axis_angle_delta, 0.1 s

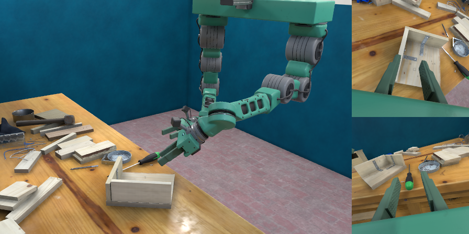R 431 -123 85, 99 -11 -5, -11 -99 0, 44. L 708 125 161, 49 -59 -64, -77 -64 0, 40. Base. Camera 1410 844 692, -68 -64 -36, -69 73 2

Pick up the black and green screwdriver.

right position: 0.0 0.1 -0.8; rotation: -0.66 -0.67 -0.35 0.1
left position: 0.0 0.0 -0.8; rotation: 0.98 -0.19 -0.03 0.2
base: 0.0 0.0 0.0
